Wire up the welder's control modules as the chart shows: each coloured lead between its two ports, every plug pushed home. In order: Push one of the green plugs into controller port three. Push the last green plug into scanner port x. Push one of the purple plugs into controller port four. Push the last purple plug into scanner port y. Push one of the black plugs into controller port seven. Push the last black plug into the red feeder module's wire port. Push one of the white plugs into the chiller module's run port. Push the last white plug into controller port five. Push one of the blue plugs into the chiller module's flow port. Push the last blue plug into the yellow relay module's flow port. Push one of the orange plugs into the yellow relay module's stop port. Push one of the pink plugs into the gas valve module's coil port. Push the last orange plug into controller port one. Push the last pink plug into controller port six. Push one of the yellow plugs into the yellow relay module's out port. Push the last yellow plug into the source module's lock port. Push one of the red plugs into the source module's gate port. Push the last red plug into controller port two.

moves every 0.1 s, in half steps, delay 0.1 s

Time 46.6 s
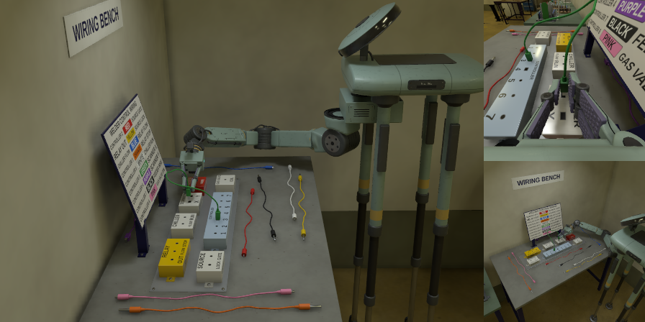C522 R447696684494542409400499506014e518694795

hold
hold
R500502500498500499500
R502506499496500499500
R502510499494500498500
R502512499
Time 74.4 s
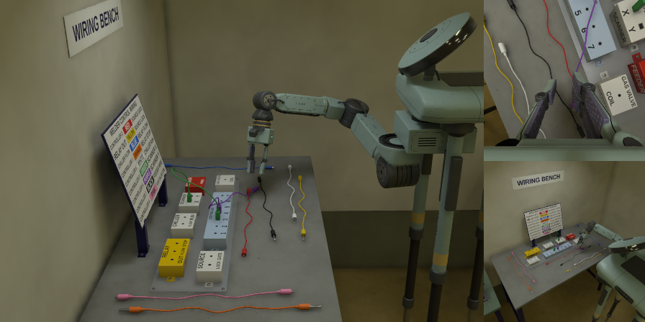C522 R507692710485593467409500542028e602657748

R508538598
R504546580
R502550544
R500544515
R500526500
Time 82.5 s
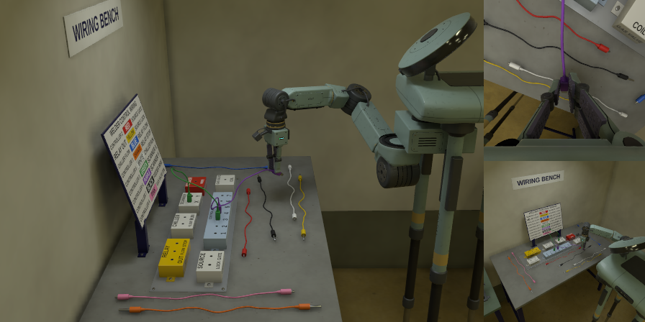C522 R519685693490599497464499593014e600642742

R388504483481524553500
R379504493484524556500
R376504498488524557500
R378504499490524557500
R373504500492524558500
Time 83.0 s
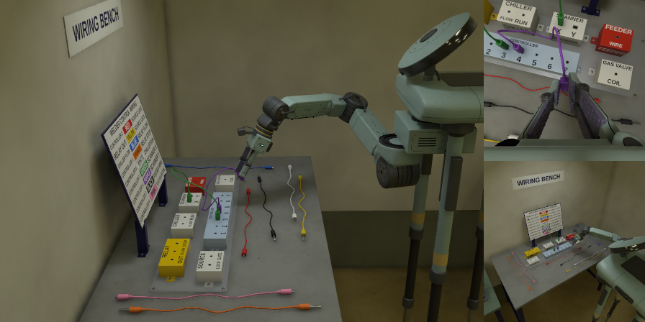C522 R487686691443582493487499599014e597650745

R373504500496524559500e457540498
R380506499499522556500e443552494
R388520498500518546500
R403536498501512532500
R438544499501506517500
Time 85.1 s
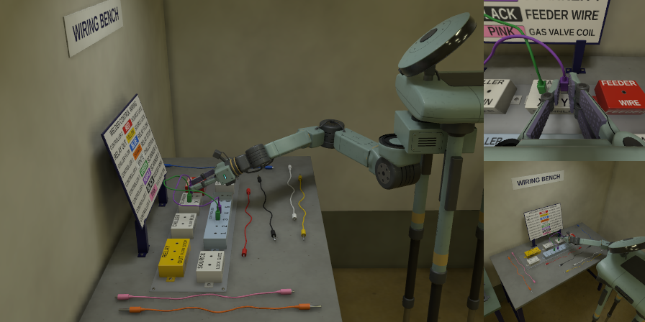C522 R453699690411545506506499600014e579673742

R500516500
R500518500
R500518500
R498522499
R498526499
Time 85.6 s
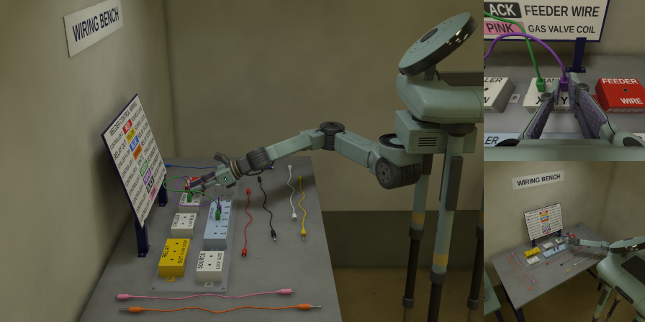C522 R453701690410543506506499600014e579675742

R498528499
R498532499
R498528499
hold
hold
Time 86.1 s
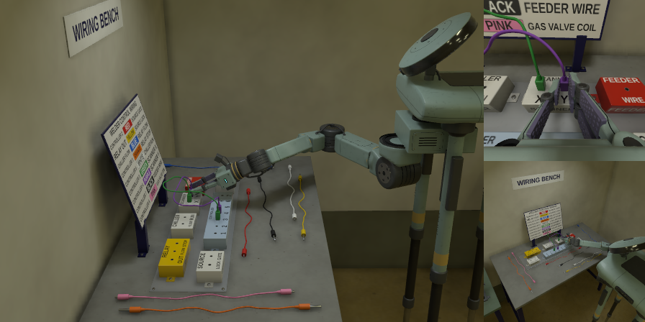C522 R453702690410542506506499600014e579677742

R498516499499500498500
R501504498500500500514
R501502498e500496500
Re500494500
hold
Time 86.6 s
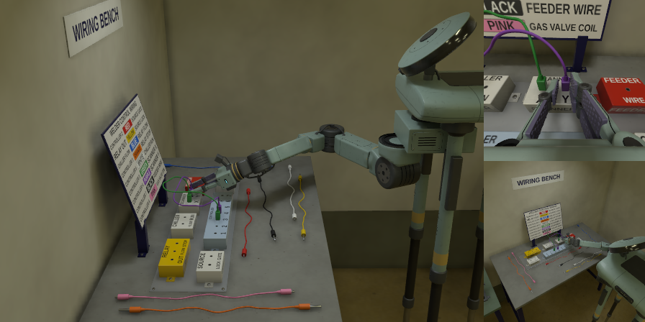C522 R453702689409542505505499600027e579677742

R503500503
R525488501
R552472498499502498500e535476516
R577458493498510491500e532452511
R591458486499520481500e518430501
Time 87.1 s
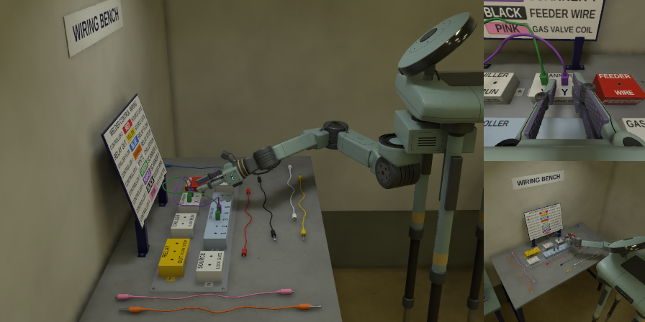C522 R461698690410543507507499600028e583675744

R597468480497530468500e496418486
R600480478494538461500e478418475
R600486476491542458500e466428466
R601486474487544457500e463438463
R601486472485544456500
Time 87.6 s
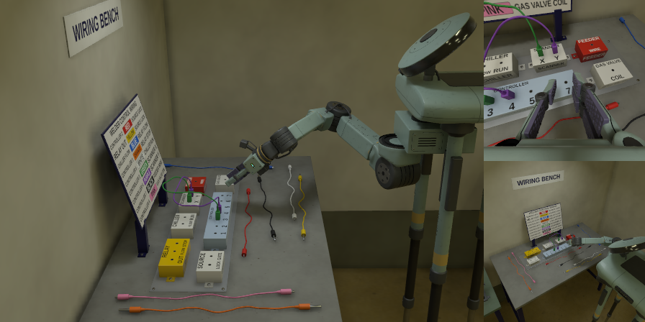C522 R490691683437572530541498591028e581653739

R601486474483544458500
R597486473478544461500
R595486471475544464500
R586488462472544465500e494470484
R570490451470542467500e498458479
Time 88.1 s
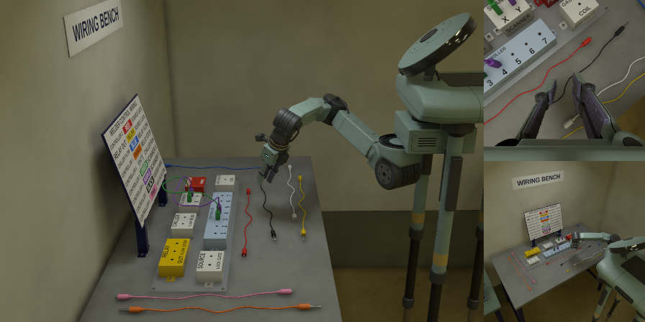C522 R517687675479594528573496568028e577644733

R548492434469542470500
R529496421466544472500
R508504411463544475500
R493512407462544479500
R480524409459544482500
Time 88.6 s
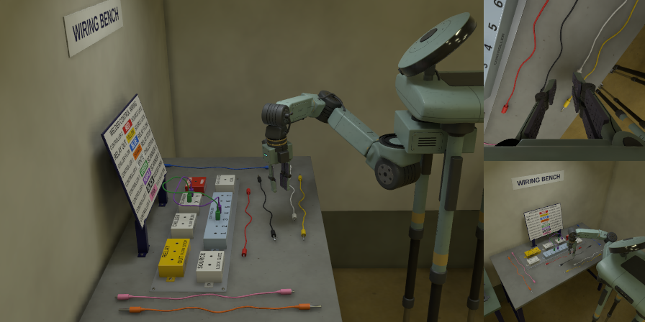C522 R523687657506600503592493539028e571642728

R471540419459544484500
R465556432461540489500
R468566445466534495500e487572517
R480564467478520498500
R491556487490508499500
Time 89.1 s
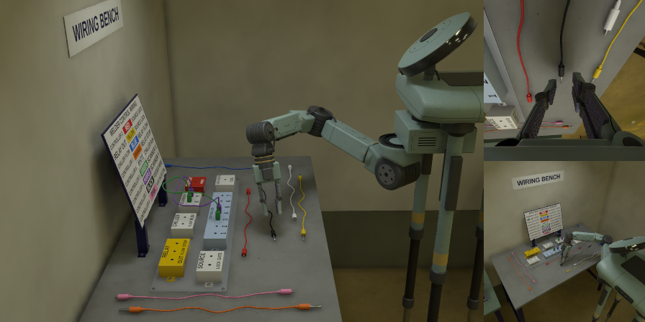C522 R516700638512594467599490508028e563655728

R499530498
R500508500
hold
hold
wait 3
R502520501
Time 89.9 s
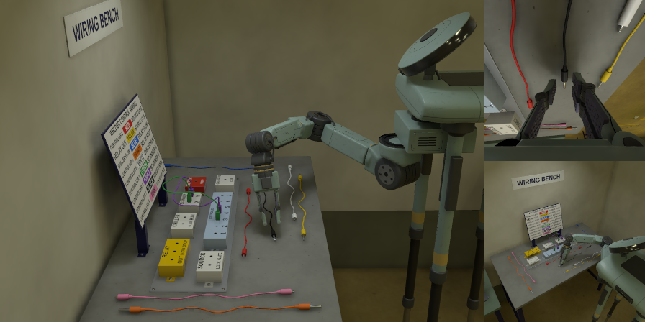C522 R515706638512593465599490506028e563661730

R504538499
R504540499
R502530501500502500472
R502518501
hold
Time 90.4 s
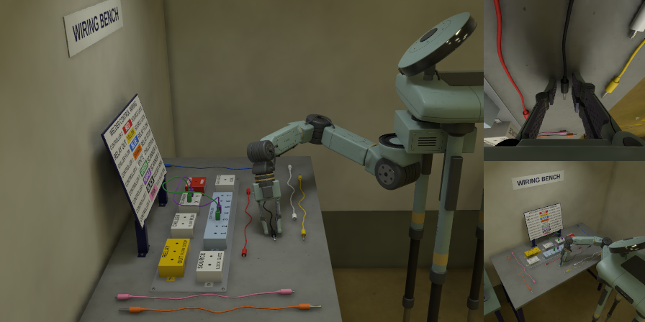C522 R516714638512593465599490506023e564664731

hold
hold
hold
hold
hold
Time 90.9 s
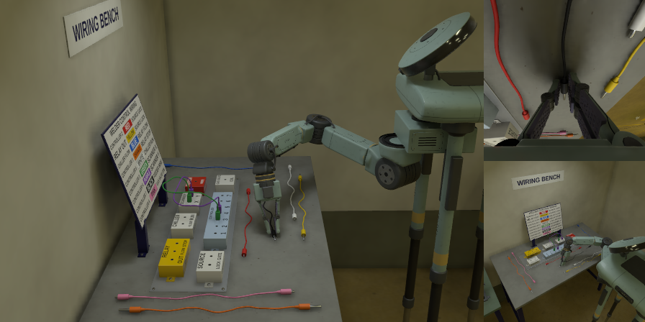C522 R516714637512593465599490506014e564664731

R496474501508498502500
R496446505515498504500
R505430520527492508500e496432476
R511434543535484508500
R512452561540480507500
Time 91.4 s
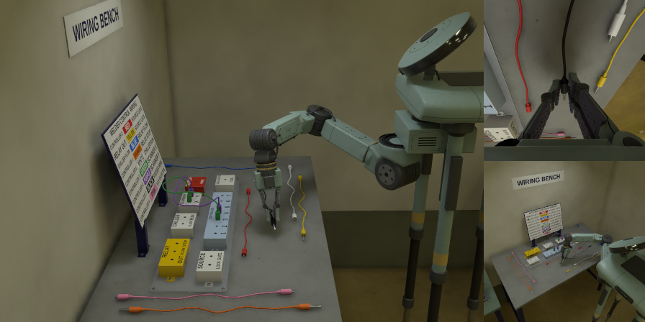C522 R517701642508598483599493510014e563650726

R513466572542476508500
R516474577543474510500
R513476579544474512500
R506476576544472514500e523468498
R495478571543472516500e510494503
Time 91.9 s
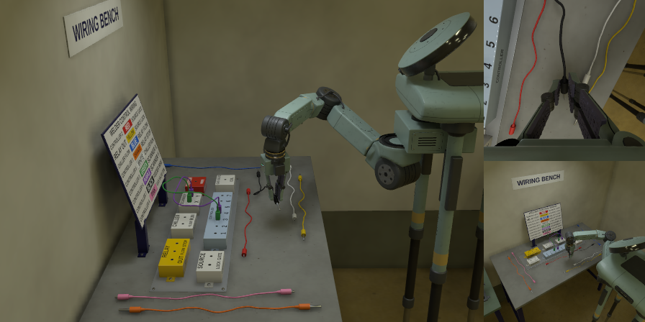C522 R520693663496597523595496532014e571637725

R480480565545472519500e509490498
R467480559546472521500e511476491
R451480549545472525500
R437482540544470529500e496490491
R423484528541470530500e483508493
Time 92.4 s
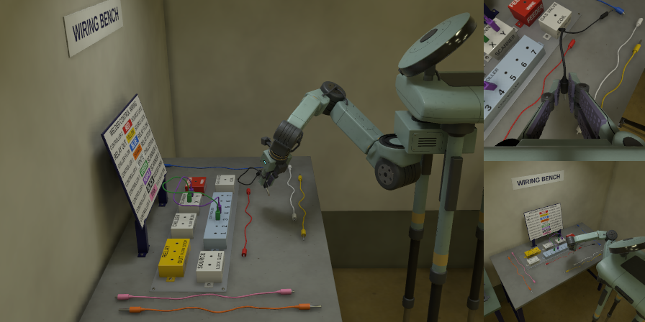C522 R510687678467577555584497554014e572633723

R411486523539470532500e481508493
R405488519538470536500e480522498
R403490519535470537500e478542511
R410510525527476530500e481552517
R423528528519484522500e487540515
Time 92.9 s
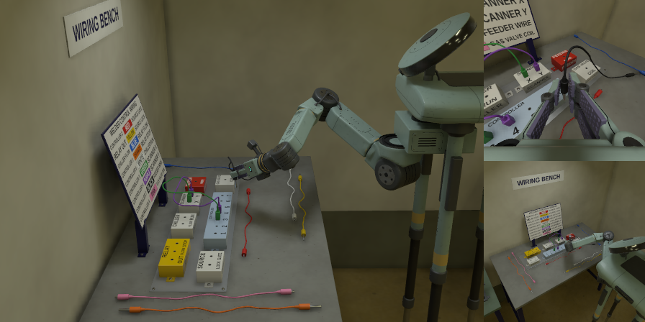C522 R487685683436545563570499572014e567638723

R450540521509490513500
R476544512503494505500
R492530506
hold
hold
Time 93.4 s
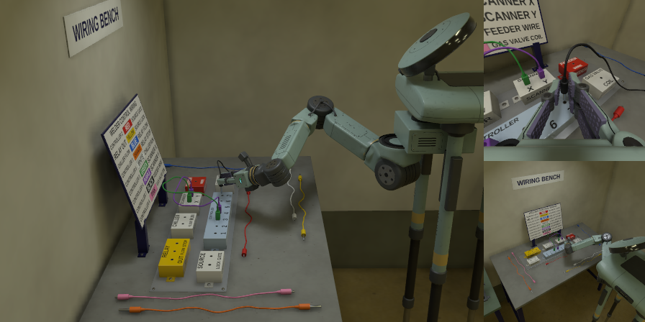C522 R478693687429535561565499576014e564646725

hold
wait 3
R500502500
R502506499
R502508499
R502510501
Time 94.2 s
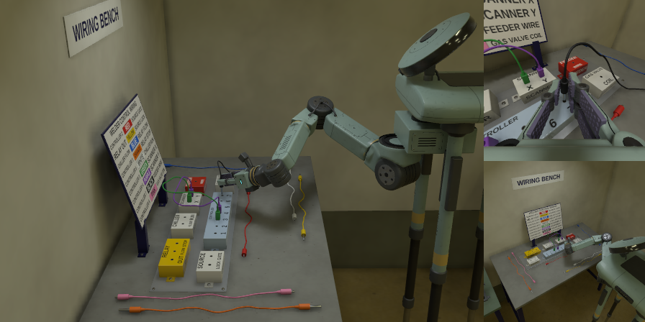C522 R478694687429536561565499576014e564646725

R502510501
R500512500
R500512500
R500510500
R500510500
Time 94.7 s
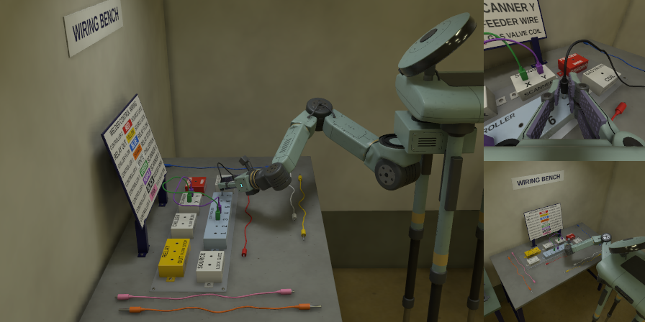C522 R478697687429536561565499576014e564648725

R500512500
R500514500
R500518500
R500516500
R500516500
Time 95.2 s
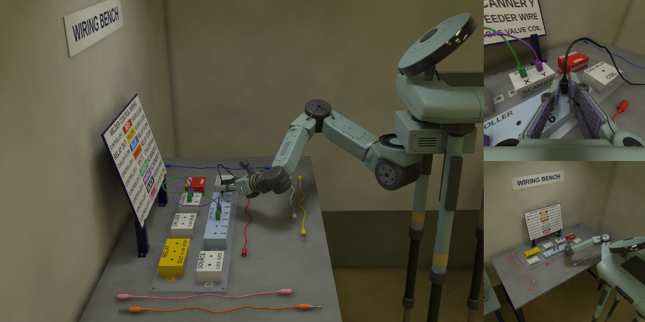C522 R478699687429535561565499576014e563649725

R500520500
R498524499
R498526501
R498522501
R499520502
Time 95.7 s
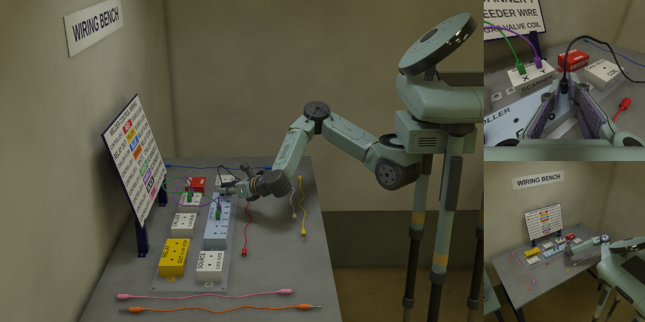C522 R478702687429534561565499576014e562651725

R500522500
R500524500
hold
R498524501
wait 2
R500514500499500498500
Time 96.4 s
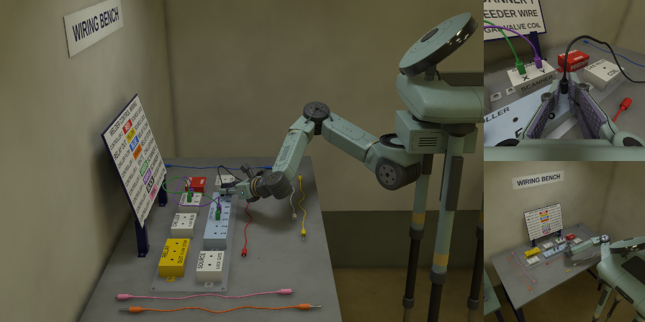C522 R478702687429533562565499576014e561652725

R500504500500500500514
R500502500
hold
hold
hold
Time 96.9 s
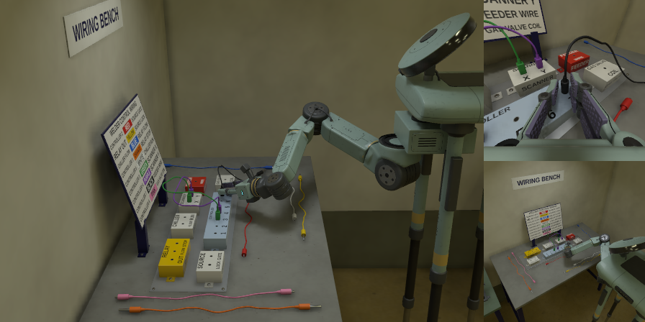C522 R478702687428532562565499576027e561651724

hold
R502500499
R519488485
R539474472498498499500
R556464478495488495500e538468519
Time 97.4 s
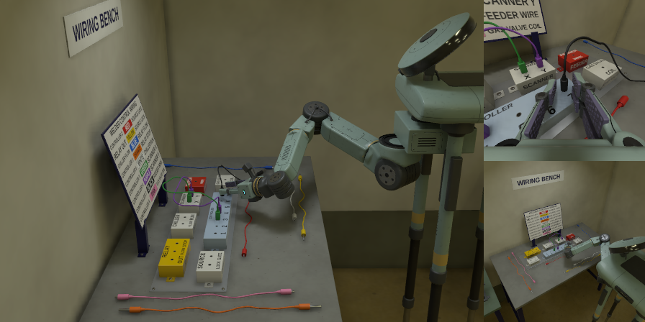C522 R483700684428533561565500576028e562650724

R563464497491474487500e587458552
R561480521489462478500e633492587
R558496539489454474500e670534604
R556504551489450472500e695538588
R556502553494448471500e698522556
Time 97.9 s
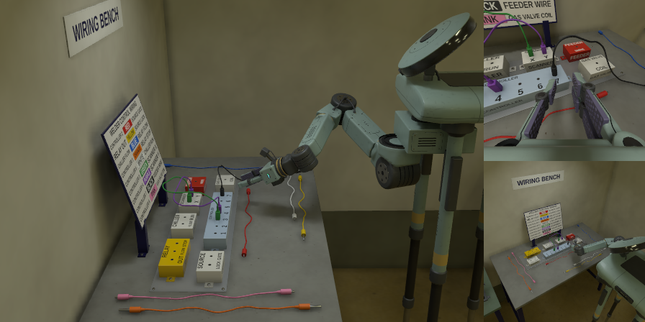C522 R498695688421551534538498592028e588648741

R549502553496448470500
R542502558496448470500
R529500560499450473500
R518498568504450472500e559510498
R511498572506450473500e517530507
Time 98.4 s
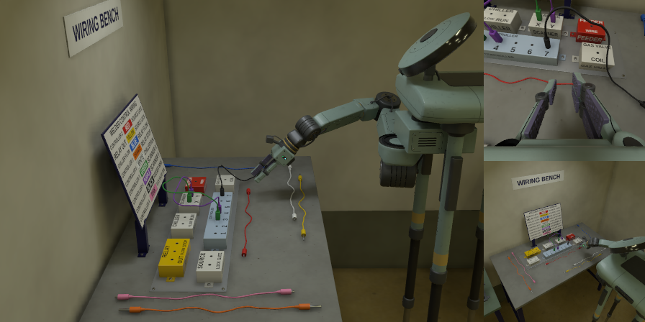C522 R509696706433574495486494599028e632651747

R508502575508450471500e486538513
R508502575512450472500
R507502577514448473500
R505504578518448474500
R504504580524448475500
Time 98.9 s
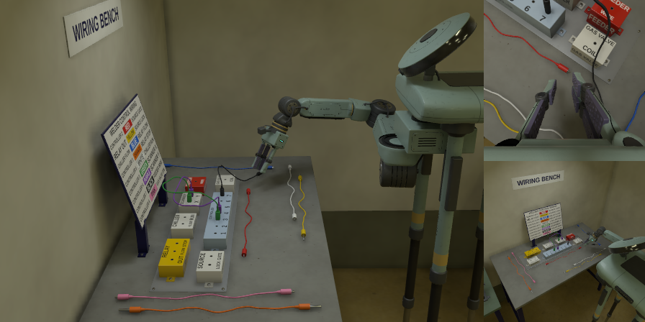C522 R511696724458588478444494583028e627658750

R495504576527448477500
R484502570529450479500
R468502564530450483500
R451502557531450486500
R440502550534450489500
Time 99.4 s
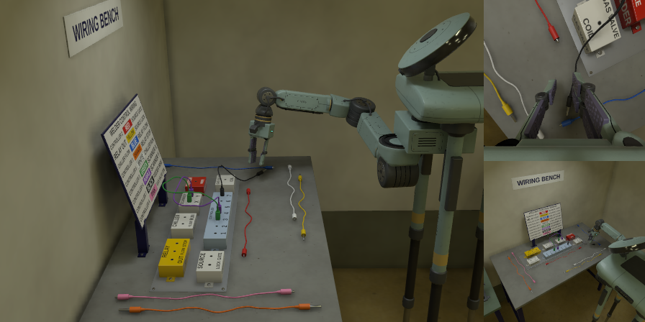C522 R505697745487598488409492540028e602654747

R433500546535450493500
R431498547537450496500
R429500546535450500500
R427500546536450504500
R427498546535450508500
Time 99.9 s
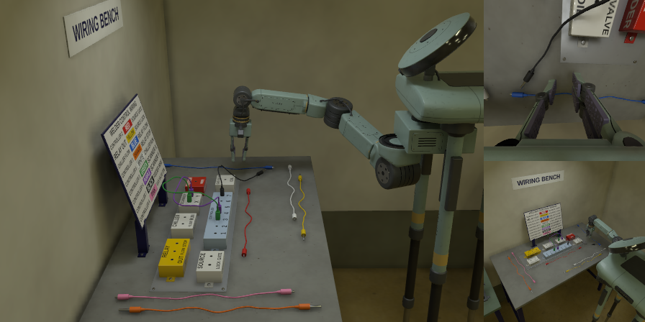C522 R487697757489599513401491490028e582652739

R429504545535450510500
R435516540530454511500
R452530530522468510500
R477544514510486507500
R492536506505496504500
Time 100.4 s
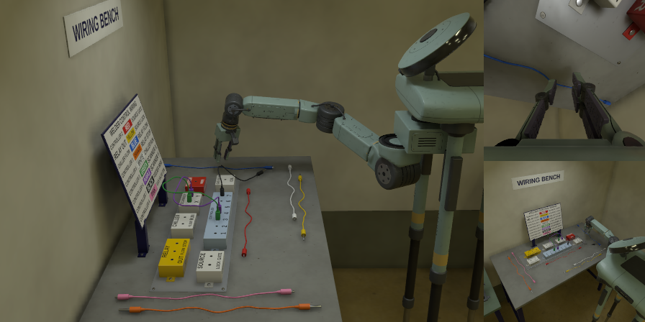C522 R473702765476593527411490456028e577655737

R498516501
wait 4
R500500500
hold
hold
R509478507499500496500
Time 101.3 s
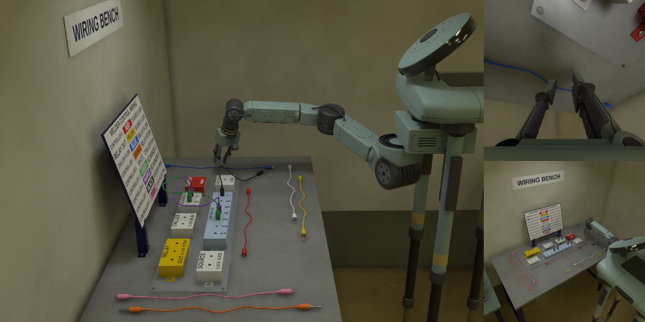C522 R473705765475593528411489456028e578657739

R517452513496502491500
R523434515496502486500
R525430515496502484500
R521442514497502487500
R516456511499502489500
